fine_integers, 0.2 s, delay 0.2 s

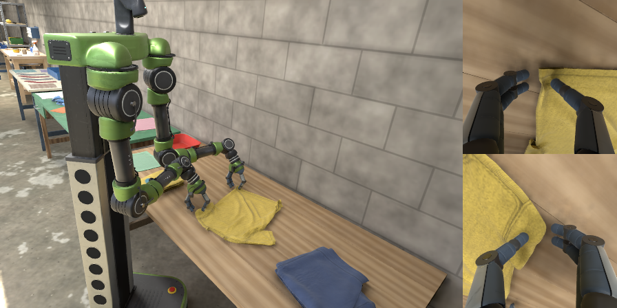R 284 128 30, 7 -1 -100, -99 7 -7, 36, tips 0 -27 145, 12 26 146, -12 26 146. L 453 391 26, 4 -3 -100, 87 -49 5, 34, tips 0 26 145, 12 -25 146, -12 -25 147. Base. Camera 486 -1084 850, -4 92 -39, 99 8 7
28425,12768,3022,-21092,22686,-877,3551,0,-2682,14531,1152,2564,14645,-1152,2595,14639,45298,39120,2575,26704,15711,301,3399,0,2614,14516,1151,-2506,14644,-1152,-2483,14674,0,0,0

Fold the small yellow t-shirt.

28425,12812,2584,-21037,22676,-908,3572,0,-2693,14528,1151,2579,14641,-1152,2558,14641,45264,39185,2109,26715,15691,380,3424,0,2622,14511,1152,-2516,14638,-1151,-2507,14676,10,-24,0
